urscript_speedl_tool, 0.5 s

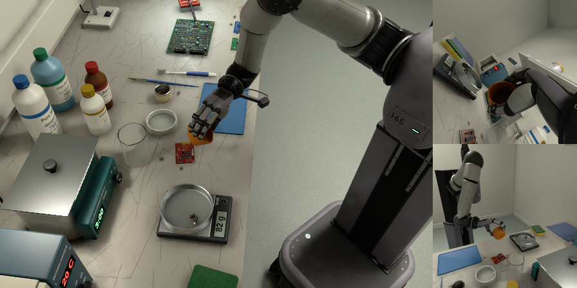R -31 700 616, -47 73 -50, -32 -67 -67, 52, tips 13 6 105, 18 70 105, 4 72 105, -10 71 102. Camera 1671, 0 77 64, 100 0 0

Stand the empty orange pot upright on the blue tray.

speedl(in_tool([-0.029, -0.081, -0.037, 0.17, 0.33, 0.59]), a=5)
rq_move(135)
set_thumb([0.000, 0.000, 0.000])
set_index([0.000, 0.000, 0.000])
set_middle([0.000, 0.000, 0.000])
set_ring([0.000, 0.000, 0.000])
